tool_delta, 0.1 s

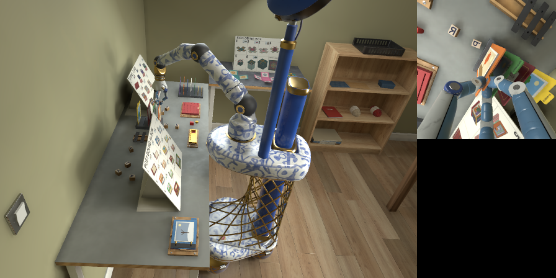R -241 906 1599, -5 100 -8, -100 -4 0, 0, tips 0 -9 146, 6 4 146, -5 4 146. Base. Camera 1060, 4 59 81, 100 -7 0

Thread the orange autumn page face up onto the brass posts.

R501500494500500500505t500515492i484489488m516488488
